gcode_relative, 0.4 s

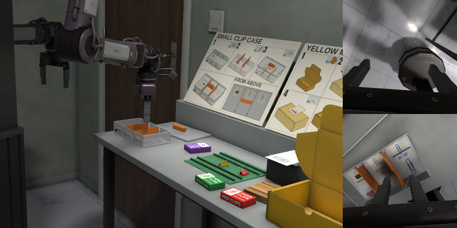R 354 -208 886, 0 0 -100, -78 -63 0, 34. L 431 279 932, 0 0 -100, 0 -100 0, 110. Base. Camera -912 -1031 1274, 84 48 -24, 50 -86 4

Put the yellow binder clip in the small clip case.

T1 G91 G1 X-14.9 Y-73.7 Z-9.8 A0.1 B0.0 C-16.9 S34.0
